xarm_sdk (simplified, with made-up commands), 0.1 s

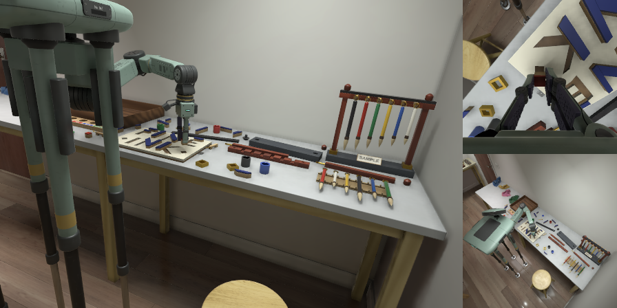R 354 -306 879, 0 0 -100, 86 52 1, 20. Base. Camera -710 -598 1243, 93 8 -36, 12 -99 8
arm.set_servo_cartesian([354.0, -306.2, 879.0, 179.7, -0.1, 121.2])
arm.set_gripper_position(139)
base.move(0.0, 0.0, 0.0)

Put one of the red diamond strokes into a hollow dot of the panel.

arm.set_servo_cartesian([353.7, -306.6, 860.3, 180.1, 0.1, 120.3])
arm.set_gripper_position(0)
base.move(0.0, -0.1, 0.0)
